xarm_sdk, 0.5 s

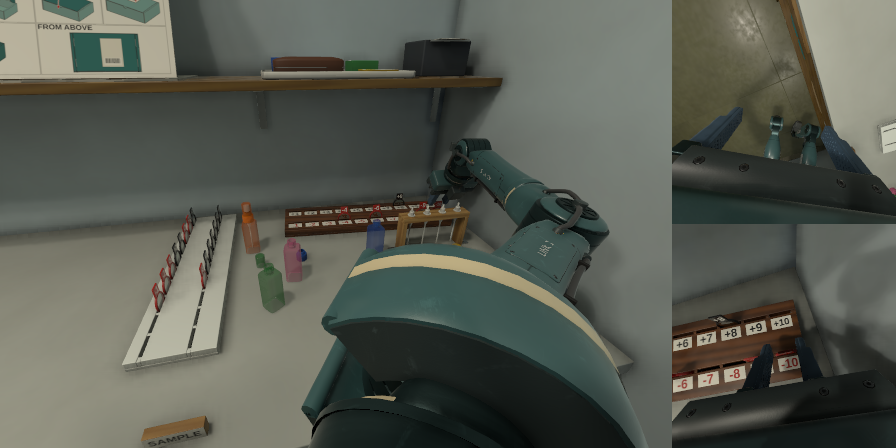R 91 -894 64, 27 -51 -82, -86 -51 4, 32. L 520 169 247, 0 0 -100, 0 -100 0, 110. Base. Head -67 29. Camera 65 -84 408, 34 -80 -49, -92 -39 0
right.set_servo_cartesian([91.1, -893.6, 64.2, 177.2, -35.2, -57.8])
right.set_gripper_position(251)
left.set_servo_cartesian([520.0, 168.9, 247.1, 180.0, 0.0, 0.1])
left.set_gripper_position(850)
base.move(0.0, 0.0, 0.0)
head.move(-66.8, 29.2)

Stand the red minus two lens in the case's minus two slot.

right.set_servo_cartesian([133.4, -838.7, 116.1, 177.7, -35.4, -50.5])
right.set_gripper_position(250)
left.set_servo_cartesian([520.0, 169.2, 247.1, 180.0, 0.0, 0.1])
base.move(-0.1, 0.1, 0.0)
